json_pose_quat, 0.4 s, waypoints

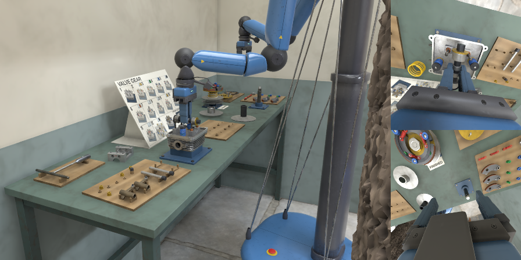R 562 -393 265, 0 0 -100, 0 -100 0, 94. L 340 436 143, 0 0 -100, -20 98 0, 18. Base. Camera -434 1403 484, 57 -76 -30, -80 -60 0
{"right": {"position": [0.562, -0.393, 0.265], "rotation": [0.000, 1.000, 0.000, 0.000], "gripper": 0.094}, "left": {"position": [0.340, 0.436, 0.143], "rotation": [0.001, 0.101, -0.995, -0.001], "gripper": 0.018}, "base": [0.000, 0.000, 0.000]}

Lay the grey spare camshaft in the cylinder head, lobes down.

{"left": {"position": [0.340, 0.435, 0.127], "rotation": [0.001, 0.097, -0.995, -0.001], "gripper": 0.000}}
